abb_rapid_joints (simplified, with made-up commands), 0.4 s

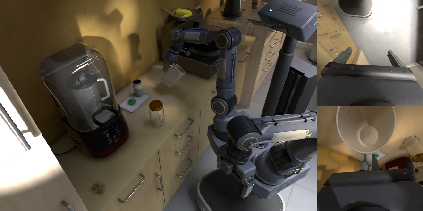R joints 64 -11 -11 95 19 64 -69, 211 -579 186, 44 -12 -89, 26 97 0, 7. L joints -13 4 4 84 -20 97 16, 383 226 263, 0 0 -100, 0 100 0, 110. Torso joints 397. Base. Camera 732 514 957, -29 -70 -66, -89 44 -8
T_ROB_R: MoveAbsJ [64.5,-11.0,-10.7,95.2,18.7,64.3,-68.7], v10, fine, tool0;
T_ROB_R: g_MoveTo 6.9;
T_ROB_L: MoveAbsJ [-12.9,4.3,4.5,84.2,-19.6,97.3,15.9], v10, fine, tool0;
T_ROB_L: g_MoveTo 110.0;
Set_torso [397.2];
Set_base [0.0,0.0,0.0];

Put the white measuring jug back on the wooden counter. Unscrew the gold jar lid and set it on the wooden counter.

T_ROB_R: MoveAbsJ [64.9,-6.0,-3.0,93.7,-0.3,67.6,-51.0], v150, fine, tool0;
T_ROB_R: g_MoveTo 0.0;
